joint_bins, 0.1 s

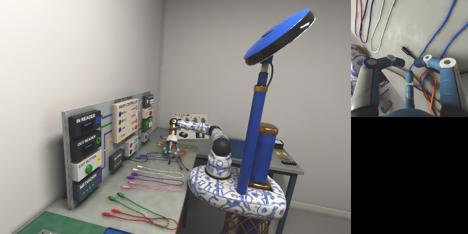R joints 89 93 95 97 120 -95 -86, 408 -198 56, -7 53 -84, 10 -84 -54, 23, tips 0 -19 132, 17 9 133, -17 10 133. Torso joints 574. Base. Camera 137 1055 663, 19 -95 -24, -97 -22 8

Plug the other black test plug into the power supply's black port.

129 131 125 134 125 133 131 41 128 128 128 128 128 128 128 128 128 128 128 128 128
